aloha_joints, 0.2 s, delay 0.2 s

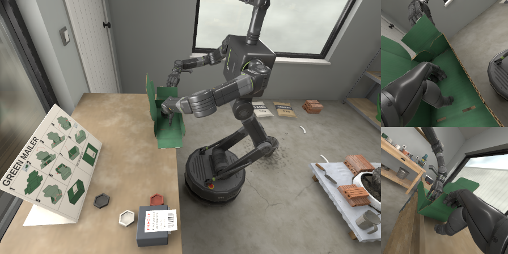R joints 6 53 -21 100 128 -54 -86, 376 -186 894, 17 62 -77, 19 74 64, 62, tips 15 8 124, 21 85 125, 4 85 125, -13 86 121, -27 88 109. L joints 86 33 -121 95 110 -24 -42, 412 57 818, 1 -1 -100, -9 100 -1, 53, tips 14 -12 124, 21 -80 126, 4 -80 125, -12 -81 122, -27 -83 109. Torso joints 333. Base. Camera 448 1030 1624, -13 -74 -66, -99 10 9
[1.495, 0.579, -2.107, 1.665, 1.921, -0.413, -0.738, 0.55, 0.014, -0.012, 0.124, 0.021, -0.080, 0.126, 0.004, -0.080, 0.125, -0.012, -0.081, 0.122, -0.027, -0.083, 0.109, 0.112, 0.916, -0.360, 1.753, 2.232, -0.950, -1.507, 0.65, 0.015, 0.008, 0.124, 0.021, 0.085, 0.125, 0.004, 0.085, 0.125, -0.013, 0.086, 0.121, -0.027, 0.088, 0.109, 0.333, 0.000, 0.000, 0.000]

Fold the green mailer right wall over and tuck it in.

[1.469, 0.580, -2.099, 1.649, 1.929, -0.413, -0.763, 0.56, 0.015, -0.012, 0.125, 0.021, -0.081, 0.125, 0.005, -0.080, 0.125, -0.012, -0.081, 0.122, -0.028, -0.083, 0.109, 0.510, 0.798, -0.638, 1.705, 1.959, -1.069, -1.224, 0.66, 0.015, 0.008, 0.124, 0.021, 0.086, 0.126, 0.004, 0.087, 0.125, -0.013, 0.086, 0.121, -0.028, 0.089, 0.109, 0.333, 0.000, 0.000, 0.000]
